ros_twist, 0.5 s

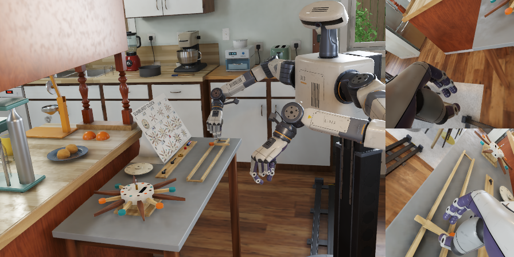R 278 -595 866, 0 0 -100, 61 79 0, 25, tips 15 27 124, 24 67 126, 6 67 125, -10 40 66, -21 39 60. L 499 269 1016, 0 0 -100, -100 0 0, 17, tips 15 -31 125, 23 -63 126, 7 -63 125, -10 -41 66, -22 -39 59. Base. Camera 1116 1364 1593, -32 -90 -30, -93 36 -8

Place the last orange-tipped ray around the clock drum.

right_twist: {linear: {x: 0.003, y: 0.000, z: -0.048}, angular: {x: 0.00, y: 0.00, z: -0.01}}
right_gripper: {position: 0.025}
right_thumb: {thumb_x: 0.000, thumb_y: 0.000, thumb_z: 0.000}
right_index: {index_x: 0.000, index_y: 0.000, index_z: 0.000}
right_middle: {middle_x: 0.000, middle_y: 0.000, middle_z: 0.000}
right_ring: {ring_x: 0.000, ring_y: 0.000, ring_z: 0.000}
right_little: {little_x: 0.000, little_y: 0.000, little_z: 0.000}
left_twist: {linear: {x: 0.000, y: 0.000, z: 0.000}, angular: {x: 0.00, y: 0.00, z: 0.00}}
left_gripper: {position: 0.017}
left_thumb: {thumb_x: 0.000, thumb_y: 0.000, thumb_z: 0.000}
left_index: {index_x: 0.000, index_y: 0.000, index_z: 0.000}
left_middle: {middle_x: 0.000, middle_y: 0.000, middle_z: 0.000}
left_ring: {ring_x: 0.000, ring_y: 0.000, ring_z: 0.000}
left_little: {little_x: 0.000, little_y: 0.000, little_z: 0.000}
cmd_vel: {linear: {x: 0.000, y: 0.000}, angular: {z: 0.000}}
